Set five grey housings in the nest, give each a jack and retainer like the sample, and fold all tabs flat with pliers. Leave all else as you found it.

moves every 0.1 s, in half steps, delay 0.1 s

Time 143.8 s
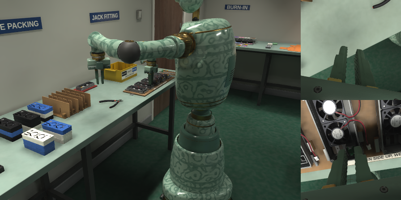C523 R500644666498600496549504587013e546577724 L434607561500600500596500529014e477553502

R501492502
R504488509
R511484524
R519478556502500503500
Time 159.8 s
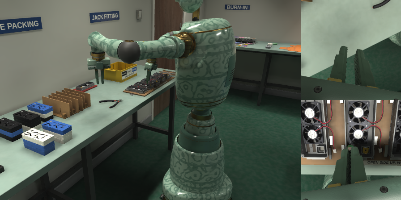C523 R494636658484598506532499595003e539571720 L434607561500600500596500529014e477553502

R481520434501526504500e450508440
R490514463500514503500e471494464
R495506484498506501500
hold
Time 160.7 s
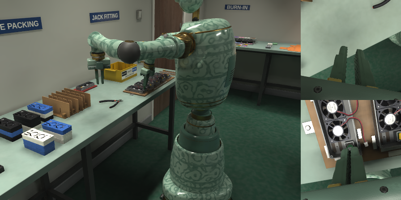C523 R490641645483598511548499588003e526573705 L434607561500600500596500529014e477553502

R500510500
R501508502
hold
R500502500
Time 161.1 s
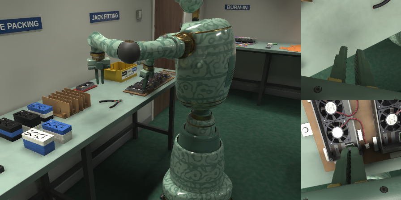C523 R490643645484598512549497587003e525574704 L434607561500600500596500529014e477553502

R500502497
R502502499499500498500
R501502502498500497500
R498502501497500492500
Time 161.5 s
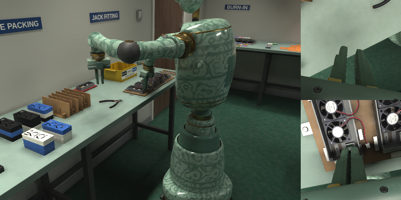C523 R490643645484598512549497587003e525574704 L434607561500600500596500529014e477553502

R497502500494500489500
R497502500493500488500
R498502501492500489500
R500504503493500490500
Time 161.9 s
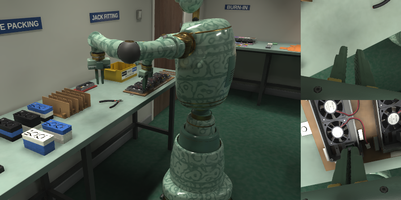C523 R490643645492599508549497587003e526575704 L434607561500600500596500529014e477553502

R498502501496500491500
hold
hold
hold
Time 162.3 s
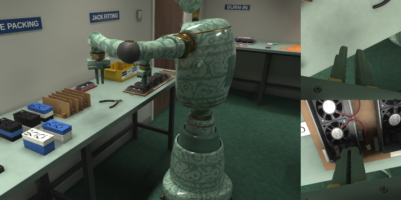C523 R489644645498600505549497587003e526576704 L434607561500600500596500529014e477553502

hold
R500502500501500502500
R500504500502500503500
hold
R502500503500500503500
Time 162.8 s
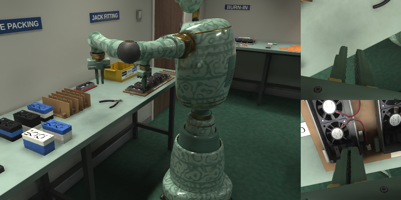C523 R489645645497600506549496587003e526576704 L434607561500600500596500529014e477553502

R501500502
R500500497
R499500498
R501500502500500497500
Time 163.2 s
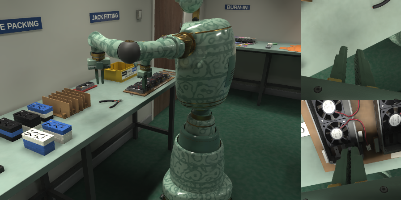C523 R489645645496600506549497587003e526576705 L434607561500600500596500529014e477553502

R501502502498500494500
R499502498495500494500
R499500498495500494500
R501500502495500494500
